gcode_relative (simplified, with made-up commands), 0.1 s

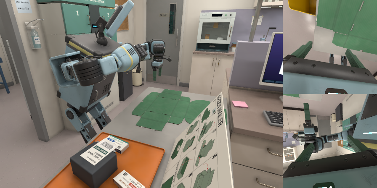R 353 44 285, -32 88 -35, -91 -39 -15, 110. L 415 221 123, 0 0 -100, -2 -100 0, 110. Base. Camera 767 -943 506, -35 85 -40, 92 38 -1

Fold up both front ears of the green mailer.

T1 G91 G1 X-0.9 Y-16.2 Z-21.3 A-3.8 B-6.6 C4.4 S110.0
